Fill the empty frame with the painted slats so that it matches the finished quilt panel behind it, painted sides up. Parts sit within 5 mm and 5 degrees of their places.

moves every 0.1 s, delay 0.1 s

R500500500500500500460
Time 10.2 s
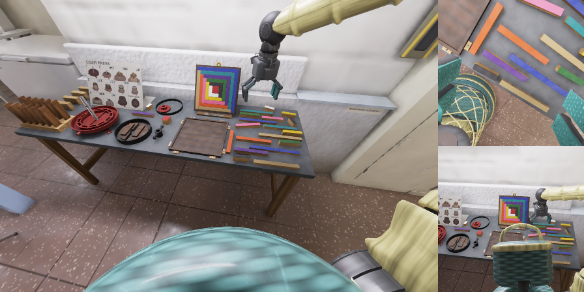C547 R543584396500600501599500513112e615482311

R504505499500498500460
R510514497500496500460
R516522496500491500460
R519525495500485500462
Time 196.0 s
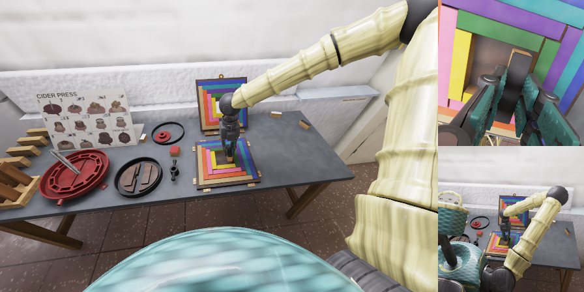C547 R513638373502600492599499513021e603510344

R497510499
R498509500
R500504501501500500500
R501502500503501500500
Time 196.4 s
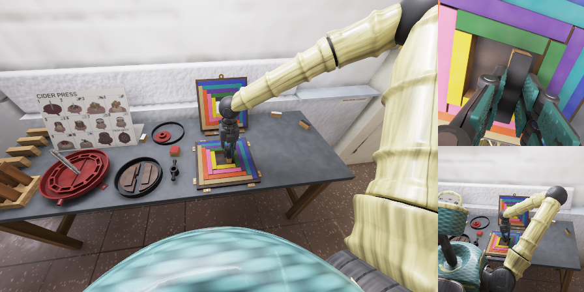C547 R512641373501600493599500513021e602511345

R500504498505501501500
R499509498506500501500e497498500
R500512498505499501500
R500513499503500500500
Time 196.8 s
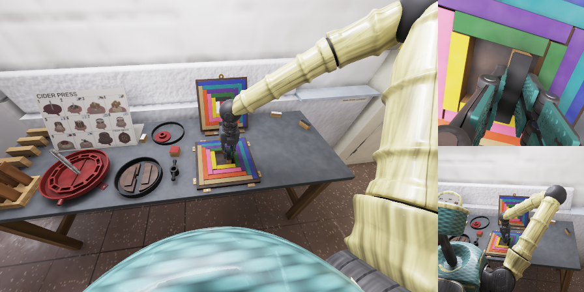C547 R512644372500600500599500512021e600510345

R500510499
R499506499
R500503500500500500510
R500502500500500500505
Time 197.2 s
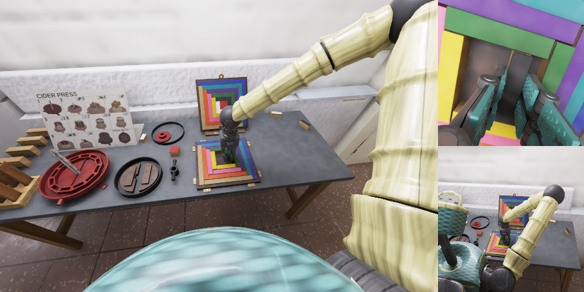C547 R512647372500600502599500512021e598510346

hold
R500500500
R500498499501500499500
R499495499502500493500
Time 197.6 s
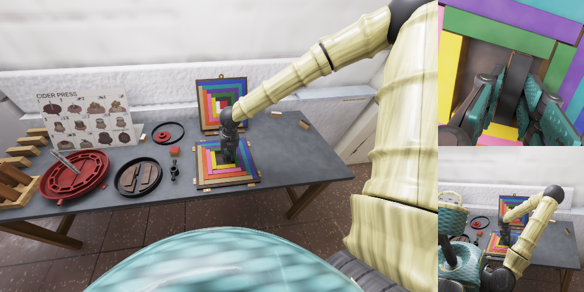C547 R512648372500600502599500512026e597510346

R499494500502500485500e459483504
R503496501502500481500
R510500502502500482500
R511501501501500489500
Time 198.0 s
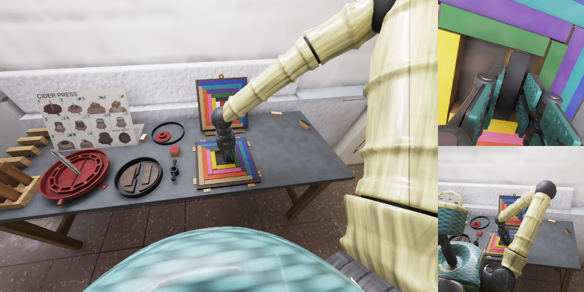C547 R514646372521598505597479512026e580503347

R507500500
hold
hold
R500500500
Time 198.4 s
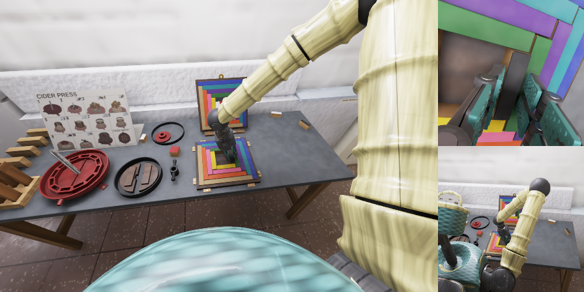C547 R516647373527596505595473512026e578503347

hold
R500499500500500500504
R499498500
R498495500
